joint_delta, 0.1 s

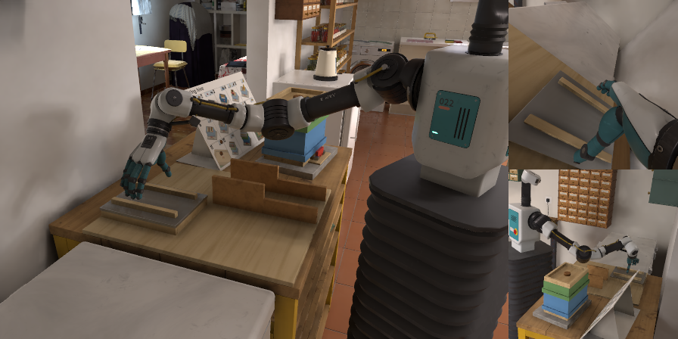R joints 35 54 66 73 -82 -46, 497 -568 90, 1 1 -100, 88 48 1, 96, tips 15 -26 115, 21 119 116, 4 120 117, -12 121 113, -28 117 92. Torso joints 353. Base. Camera 897 315 572, -59 -69 -42, -76 65 1

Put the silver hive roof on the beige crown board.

R498489479494513481500t500500500i500500500m500500500r500500500l500500500 B500500500
